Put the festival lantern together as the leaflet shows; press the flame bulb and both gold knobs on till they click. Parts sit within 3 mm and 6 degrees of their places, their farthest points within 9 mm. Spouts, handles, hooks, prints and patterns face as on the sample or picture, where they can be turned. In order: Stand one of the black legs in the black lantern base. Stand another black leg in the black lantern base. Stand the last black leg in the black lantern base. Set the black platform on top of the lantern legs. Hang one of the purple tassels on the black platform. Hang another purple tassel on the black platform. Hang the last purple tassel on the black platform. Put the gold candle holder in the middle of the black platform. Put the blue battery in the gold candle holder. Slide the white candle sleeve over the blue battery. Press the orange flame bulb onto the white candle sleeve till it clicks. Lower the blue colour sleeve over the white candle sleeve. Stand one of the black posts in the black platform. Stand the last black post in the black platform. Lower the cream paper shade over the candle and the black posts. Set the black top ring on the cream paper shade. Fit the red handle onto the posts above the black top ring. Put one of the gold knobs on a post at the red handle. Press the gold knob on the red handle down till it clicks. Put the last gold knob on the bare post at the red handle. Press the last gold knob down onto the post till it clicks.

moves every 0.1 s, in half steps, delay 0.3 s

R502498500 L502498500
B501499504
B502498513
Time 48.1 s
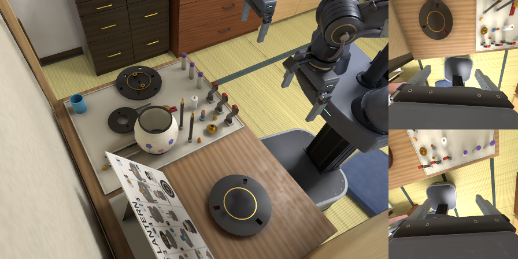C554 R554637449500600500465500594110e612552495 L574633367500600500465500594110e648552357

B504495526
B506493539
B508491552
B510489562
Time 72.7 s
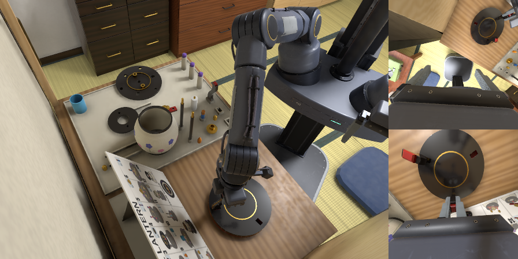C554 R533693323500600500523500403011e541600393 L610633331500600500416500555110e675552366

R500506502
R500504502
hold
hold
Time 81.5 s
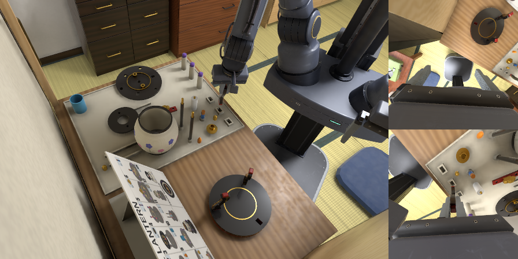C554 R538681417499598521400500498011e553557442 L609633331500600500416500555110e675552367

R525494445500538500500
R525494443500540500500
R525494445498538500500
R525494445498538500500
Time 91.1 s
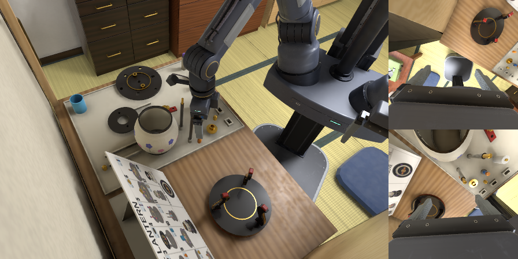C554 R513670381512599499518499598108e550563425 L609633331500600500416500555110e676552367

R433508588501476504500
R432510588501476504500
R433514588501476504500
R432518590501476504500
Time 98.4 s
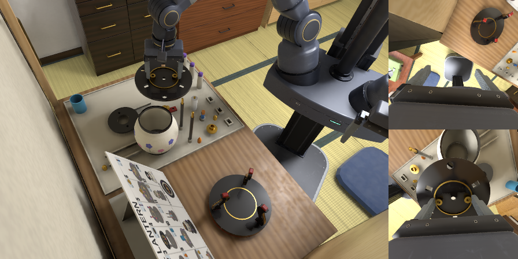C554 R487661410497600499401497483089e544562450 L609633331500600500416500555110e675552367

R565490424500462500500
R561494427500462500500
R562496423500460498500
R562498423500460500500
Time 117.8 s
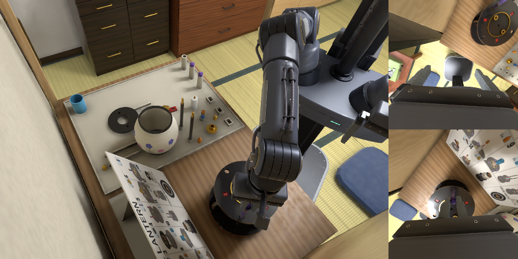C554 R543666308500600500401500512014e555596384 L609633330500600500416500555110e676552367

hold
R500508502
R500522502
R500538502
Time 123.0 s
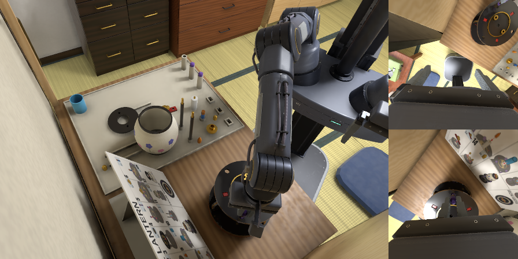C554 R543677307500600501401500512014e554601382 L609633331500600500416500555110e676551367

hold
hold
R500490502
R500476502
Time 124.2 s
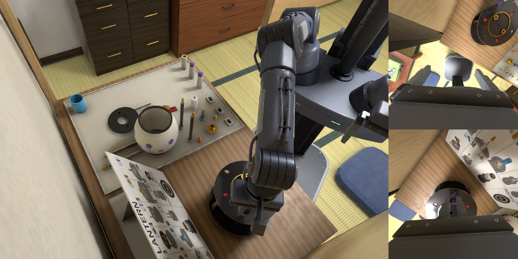C554 R543670307500600501401500512014e555598383 L609633331500600500416500555110e676551367

hold
hold
hold
hold
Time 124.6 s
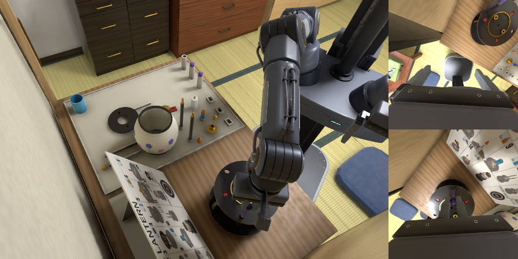C554 R543663307500600501401500512014e556596384 L609633331500600500416500555110e676551367

hold
R500498502
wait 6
R500506502498500500500
R500514502496500499500
R500516502
R500512502498500500500
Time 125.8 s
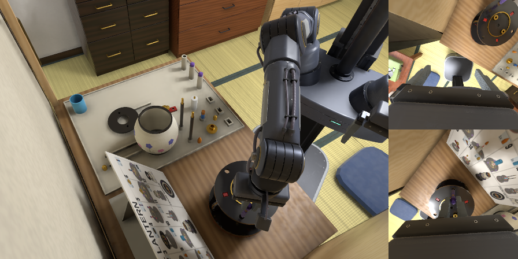C554 R543663307500600501401500512014e556596384 L609633331500600500416500555110e676551367

R500506502
hold
hold
R503510504
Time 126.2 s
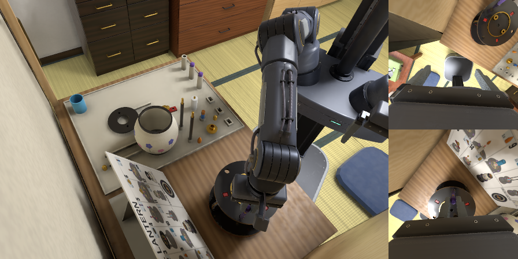C554 R543667307500600499401500512014e555596384 L609633331500600500416500555110e676551367

R503522504
R500538502
R498548500
R500554502
R500548502
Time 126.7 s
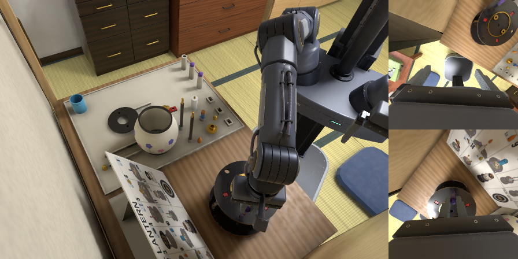C554 R543669307500600499401500512014e555597384 L609633331500600500416500555110e676551367

R503536504
R500524502
R500510502
hold
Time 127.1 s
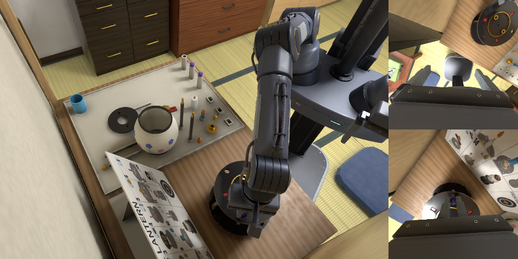C554 R543681307500600499401500512014e554602383 L609633331500600500416500555110e676551367

hold
R502502502500500500513
hold
hold
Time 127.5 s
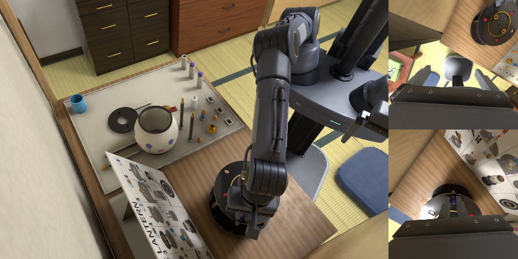C554 R543683307500600499401500512014e553602382 L609633331500600500416500555110e676551367

hold
hold
hold
R500482502
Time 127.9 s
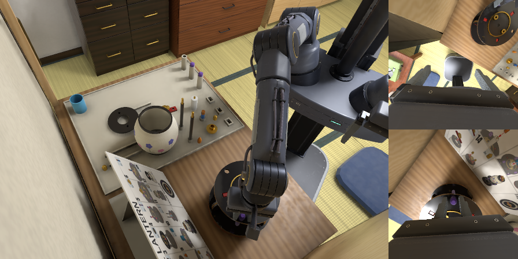C554 R543683307500600499401500512027e554602382 L609633330500600500416500555110e676551367

R499464508
R495450531502506500500
R489452559504512499510
R482470586504514499500
R479490605504514499500e461438573
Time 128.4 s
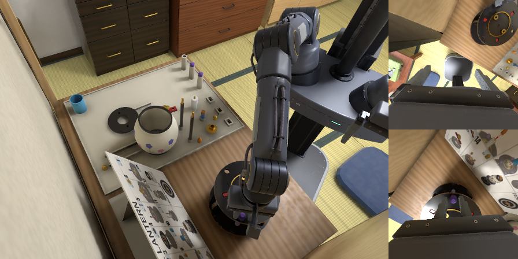C554 R543679308500600499401500512027e553597385 L609633330500600500416500555110e676551367

R478500611504512499500
R476504613504512499500
R476504613506514497500
R478504611506514497500
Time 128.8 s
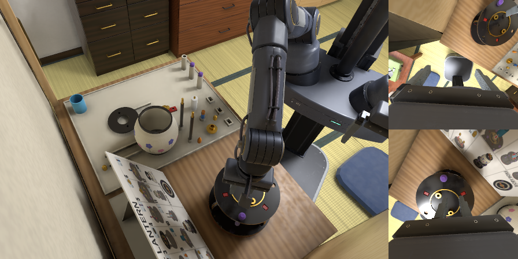C554 R539674326500600502403500522027e546584400 L609633331500600500416500555110e676552367

R478504611504512499500
R478504613504512499500
R478504613504514499500
R478506611506514497500
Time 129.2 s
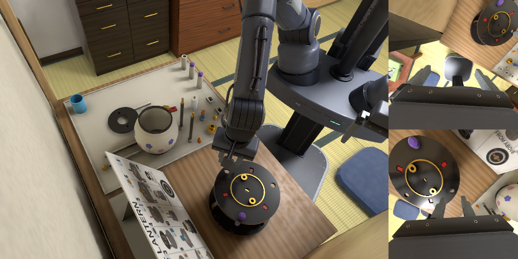C554 R534675349502600504405500531037e543574415 L609633331500600500416500555110e676552367

R480504611506512497500
R480504611504512497500
R479504609504514499500
R478504611504514499500
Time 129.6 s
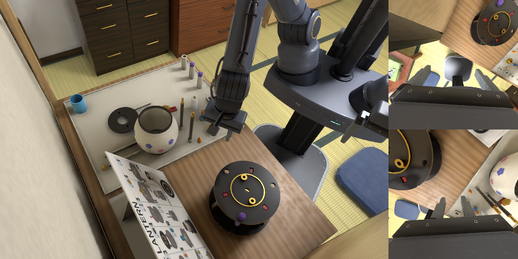C554 R529676373503600507408500540037e542567429 L609633331500600500416500555110e676552367

R478504609506512497500
R478504611504512497500
R478506611504514497500
R480504611504514499500
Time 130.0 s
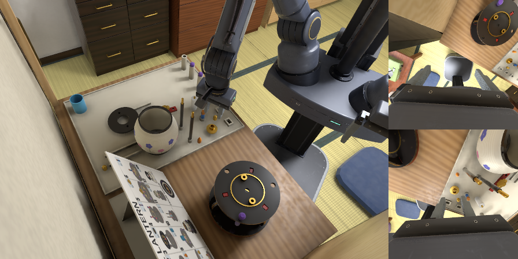C554 R524677396505599509413500549037e544563442 L609633331500600500416500555110e676552367

R480504611506512499500
R480504611504512497500
R479504609504512497500
R478504611504514497500
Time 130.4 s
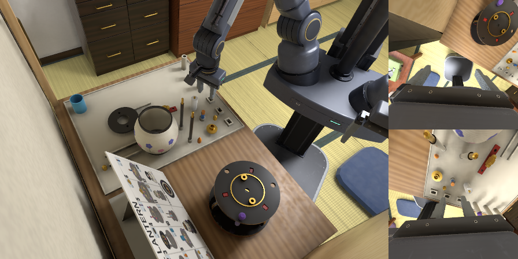C554 R519679419508599511418500557037e547560453 L609633331500600500416500555110e675552367

R480504611504514497500
R478504611504514499500
R479508607504512499500
R480512603504512497500
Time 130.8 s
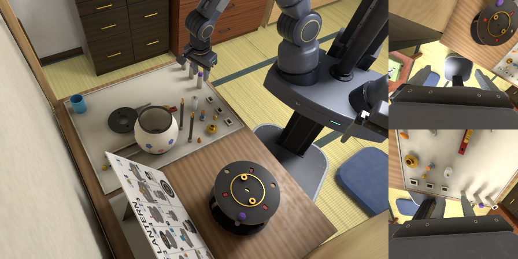C554 R514680442511599512424501565037e549559459 L609633331500600500416500555110e675552367

R487522579504512497500
R491530554504510497500
R496528527502506500500
R500518510
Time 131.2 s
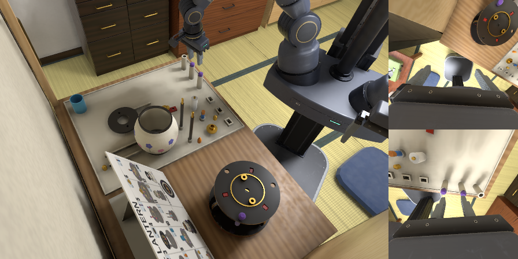C554 R510682461514598513429500570037e547561462 L609633331500600500416500555110e675552367

hold
hold
hold
hold
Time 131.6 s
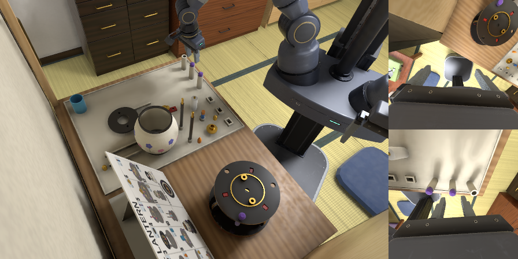C554 R508687469515598514433500574037e543564463 L609633331500600500416500555110e675552367

R502498500500502500500
hold
R502500502500500500500
hold
hold
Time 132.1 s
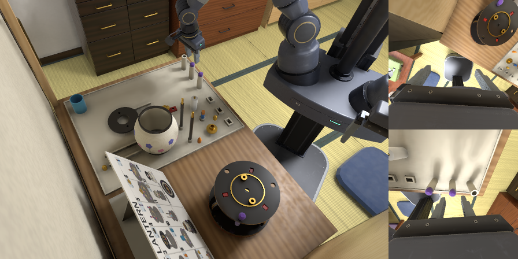C554 R508687469515598514433500575037e542564463 L609633331500600500416500555110e675552367

hold
hold
hold
R504498497
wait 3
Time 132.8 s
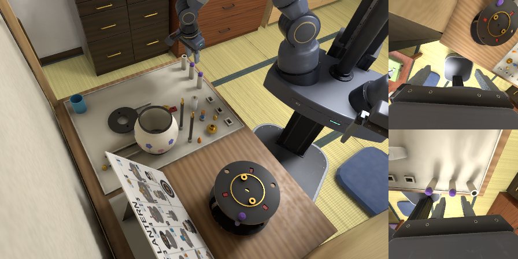C554 R509688469515598514433500574037e542564463 L609633331500600500416500555110e675552367

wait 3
R502514502
R502528502
R502530502e476520504
R502524500
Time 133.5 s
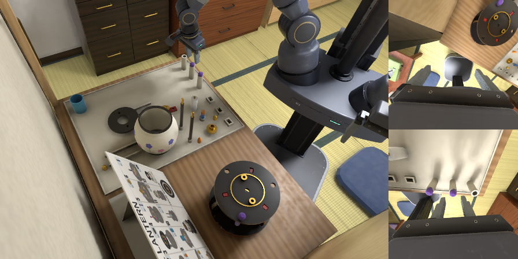C554 R509689468515598514433500574037e542565463 L609633331500600500416500555110e675552367

R502514500
hold
hold
R502498502500500500476
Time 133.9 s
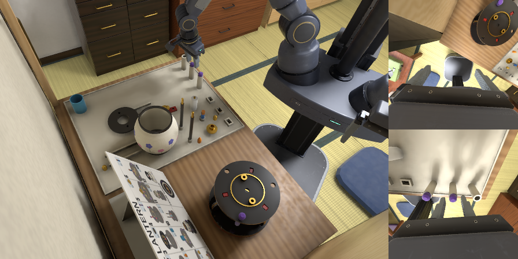C554 R509694468515598514433500574037e538568463 L609633331500600500416500555110e675552367

hold
hold
hold
hold
hold
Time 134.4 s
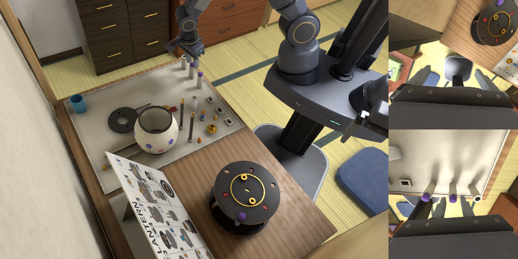C554 R509694469515598514433500574020e538568463 L609633331500600500416500555110e675552367

R502498500500500500497
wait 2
R502482502
R502462502
R502444500
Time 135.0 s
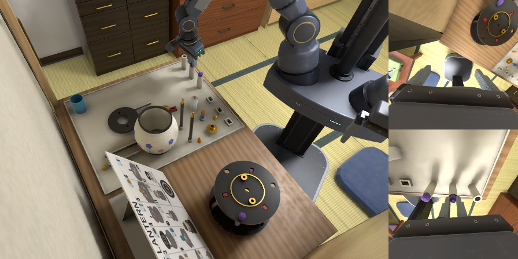C554 R509694469516598514433500574014e537568463 L609633331500600500416500555110e675552367

R502436500
R502430500
R503428495
R508434474
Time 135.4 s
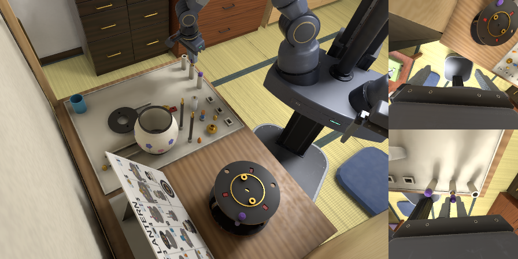C554 R509686469515598514433500574014e545563464 L609633331500600500416500555110e675552367

R514438447
R519456418
R524476401
R527488394
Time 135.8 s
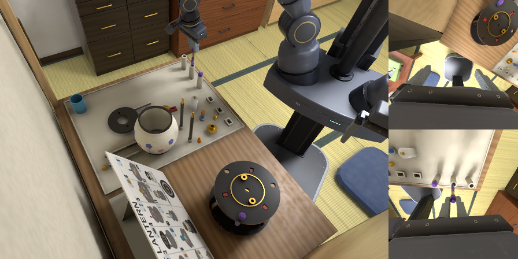C554 R509674467515598514433500574014e552558464 L609633331500600500416500555110e675552367

R526488390500498500500
R526488388
R524488389
R523488393
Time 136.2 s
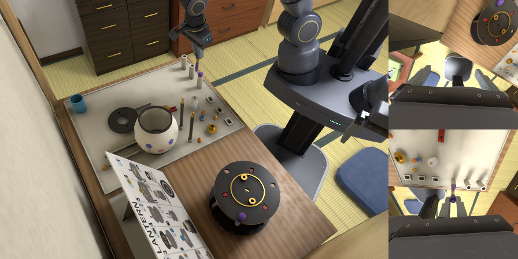C554 R514667444515598514433500574014e555556462 L609633331500600500416500555110e675552367

R525486393
R525486393
R525488393
R524488391
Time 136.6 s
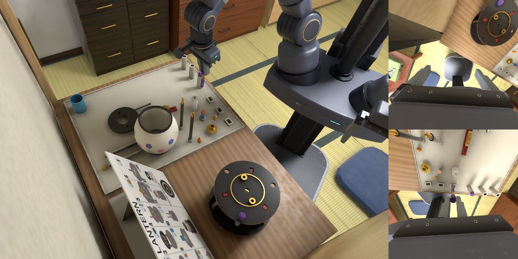C554 R518665424515598515432499574014e552557457 L609633331500600500416500555110e675552367

R526488390
R526488390
R525488393498498500500
R524486391e479530433
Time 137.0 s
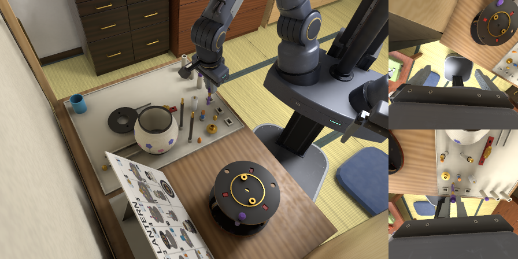C554 R524662398515598515432499574014e546561444 L609633331500600500416500555110e675552367

R524486391
R523488395
R525488393
R525490394
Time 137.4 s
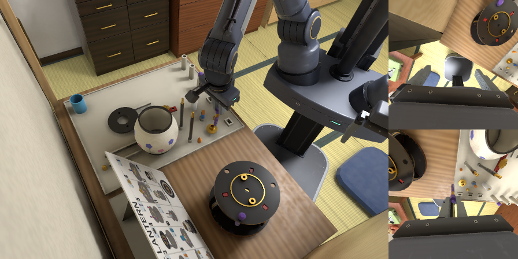C554 R529659375515598514432500573014e543566430 L609633331500600500416500555110e675552367

R524496401
R519510422500498500500
R512524447
R506524475
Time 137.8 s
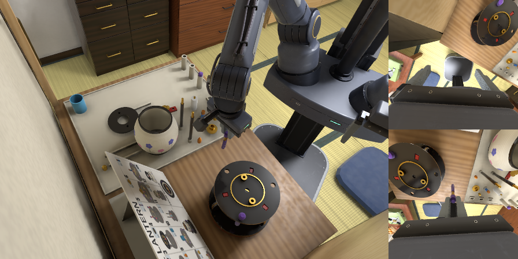C554 R534657352515598514432500573014e543574413 L609633331500600500416500555110e676552367

R503516491
R500508500
hold
hold
